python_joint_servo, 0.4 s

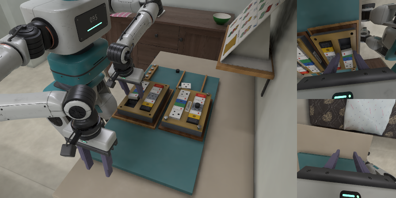R joints 80 79 -78 105 -91 92 -66, 409 -427 101, 0 0 -100, -100 -3 0, 56. L joints 101 -16 -105 80 105 -97 4, 342 -54 93, -1 38 -93, -100 -3 0, 56. Torso joints 352. Base. Camera 683 -689 658, -30 71 -64, 92 39 0
right.servo_j([1.394, 1.374, -1.360, 1.832, -1.595, 1.611, -1.146])
right.gripper.move(0.056)
left.servo_j([1.757, -0.272, -1.825, 1.403, 1.835, -1.695, 0.075])
left.gripper.move(0.056)
torso.move(0.352)
base.move(0.000, 0.000, 0.000)

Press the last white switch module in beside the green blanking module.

right.servo_j([1.391, 1.375, -1.362, 1.833, -1.596, 1.607, -1.146])
left.servo_j([1.755, -0.034, -1.748, 1.677, 1.752, -1.482, 0.131])
torso.move(0.353)
